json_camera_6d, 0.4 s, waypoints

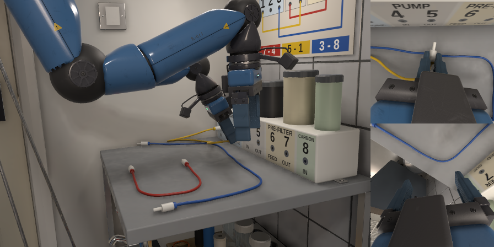R 132 10 654, 10 97 20, 39 -23 89, 94. L 133 39 891, 47 86 22, 13 18 -98, 13. Camera 277, -4 -98 -18
{"right": {"position": [0.132, 0.010, 0.654], "rotation": [-0.916, 0.011, 0.401, 0.389, -0.227, 0.893], "gripper": 0.094}, "left": {"position": [0.133, 0.039, 0.891], "rotation": [0.874, -0.484, 0.029, 0.129, 0.175, -0.976], "gripper": 0.013}}

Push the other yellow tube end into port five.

{"right": {"position": [0.132, 0.010, 0.654], "rotation": [-0.916, 0.010, 0.401, 0.389, -0.227, 0.893], "gripper": 0.094}, "left": {"position": [0.169, 0.052, 0.903], "rotation": [0.832, -0.518, 0.198, 0.326, 0.167, -0.930], "gripper": 0.000}}
